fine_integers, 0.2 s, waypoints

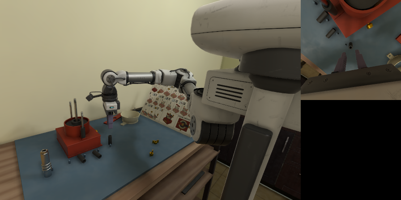R 667 91 1022, 0 0 -100, 93 -38 0, 28. Base. Camera 90 435 1362, 65 -69 -30, -71 -70 7
66689,9088,102176,26049,17535,23,2801,0,0,0

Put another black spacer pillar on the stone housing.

66688,9088,101676,26045,17533,22,3201,5,12,3
